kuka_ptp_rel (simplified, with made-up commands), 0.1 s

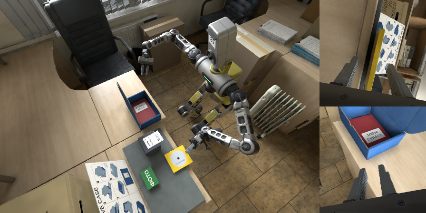R joints 66 92 -55 108 122 -61 -64, 436 -340 908, 47 57 -67, 88 -35 32, 24. L joints 67 64 -117 124 -40 -89 31, 463 310 766, 97 26 0, 0 0 100, 56. Torso joints 234. Base. Camera 724 488 1806, -23 -47 -85, -87 49 -4

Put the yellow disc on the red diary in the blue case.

L: PTP_REL {A1 0.10, A2 0.05, A3 0.12, A4 -0.18, A5 0.13, A6 0.29, A7 0.03}
